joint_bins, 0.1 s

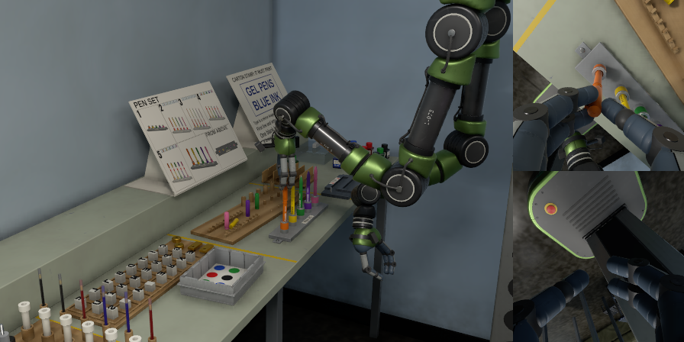R joints -41 -5 81 29 -63 161, 250 43 735, -50 -6 -87, -44 -84 32, 17, tips 0 -18 145, 12 16 147, -12 16 147. L joints -1 8 115 28 -96 141, 518 165 1010, -3 2 -100, 64 -77 -4, 3, tips 0 11 146, 12 -9 147, -12 -11 146. Torso joints 703. Base. Camera -114 1621 1545, 42 -86 -30, -90 -44 0

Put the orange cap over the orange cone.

128 128 128 128 128 128 34 128 128 128 128 128 128 128 128 128 128 128 128 128 128 128 0 128 128 128 128 128 128 128 128 128 128 128 128 128
